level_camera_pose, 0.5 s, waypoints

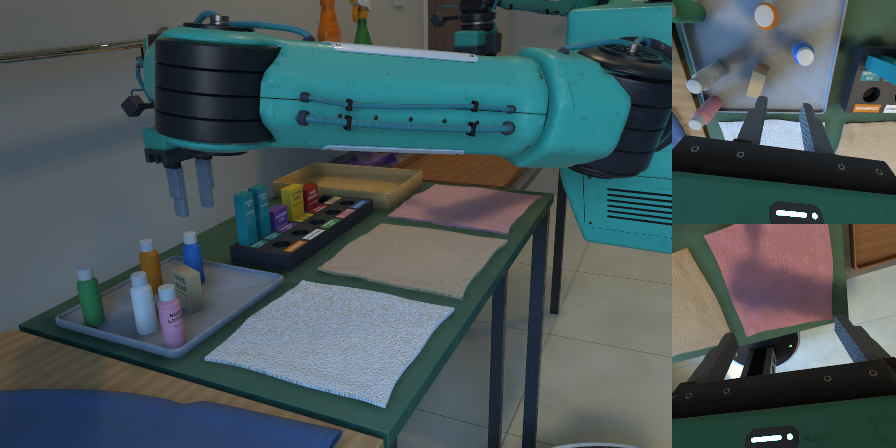R 269 184 1269, 0 100 0, 57 0 82, 110. L -226 269 889, 0 100 1, 61 -1 79, 37. Base. Camera 1173, -2 33 94, 100 6 0
R567546567500600500557500582110 L444567472500600501561499579037 B500500500

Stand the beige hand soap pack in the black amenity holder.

L439579462500600500574500567037
